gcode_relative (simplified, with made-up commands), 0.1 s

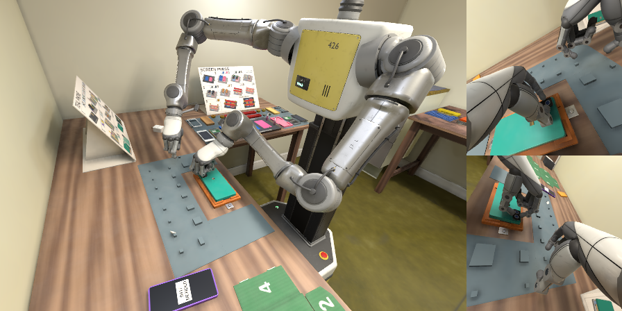R 546 -238 52, 0 0 -100, 50 87 0, 31, tips 14 18 123, 17 84 124, 7 47 80, -11 44 72. L 490 -101 31, 3 -14 -99, -100 -9 -2, 4, tips 17 -36 122, 19 -66 124, 7 -47 77, -11 -43 68. Base. Camera 744 496 528, -45 -71 -54, -86 50 7

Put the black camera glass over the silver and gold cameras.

T2 G91 G1 X-0.2 Y0.1 Z-0.6 A0.0 B0.0 C0.0 S1.5
